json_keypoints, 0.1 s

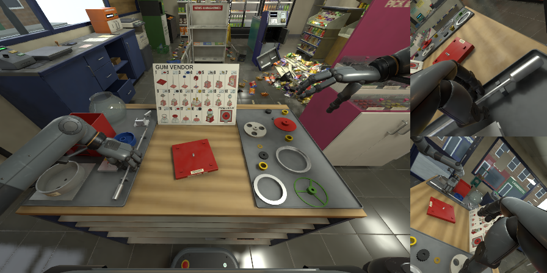R 518 -360 257, 8 39 -92, 17 90 40, 96, tips 17 -13 122, 29 106 123, 6 107 125, -18 107 121. L 419 301 21, 0 0 -100, 1 100 0, 22, tips 17 -28 123, 25 -66 125, 6 -66 124, -14 -67 121. Base. Head 0 46. Camera 131 0 495, 70 0 -72, 0 -100 0
{"right": {"points": [508.4, -407.4, 367.3, 508.1, -412.2, 234.1, 528.3, -308.0, 280.8], "thumb": [16.9, -12.8, 121.9], "index": [29.1, 106.0, 123.5], "middle": [5.6, 107.1, 124.6], "ring": [-18.0, 106.9, 121.0]}, "left": {"points": [419.9, 301.0, 141.4, 419.7, 321.8, 21.3, 419.2, 279.7, 21.4], "thumb": [17.1, -27.6, 123.5], "index": [25.3, -66.2, 124.6], "middle": [5.6, -66.3, 124.1], "ring": [-14.3, -66.7, 121.1]}, "base": [0.0, 0.0, 0.000], "head": [0.000, 0.802]}

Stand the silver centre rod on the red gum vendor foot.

{"right": {"points": [508.4, -407.4, 367.3, 508.0, -412.3, 234.1, 528.2, -308.0, 280.8], "thumb": [16.8, -12.7, 121.9], "index": [29.1, 105.9, 123.5], "middle": [5.6, 107.0, 124.6], "ring": [-18.0, 106.8, 121.1]}, "left": {"points": [419.8, 300.9, 139.3, 419.8, 321.9, 19.2, 419.4, 279.5, 19.3], "thumb": [17.2, -27.7, 123.5], "index": [24.9, -66.5, 124.8], "middle": [5.6, -66.5, 124.2], "ring": [-14.6, -66.6, 121.1]}}
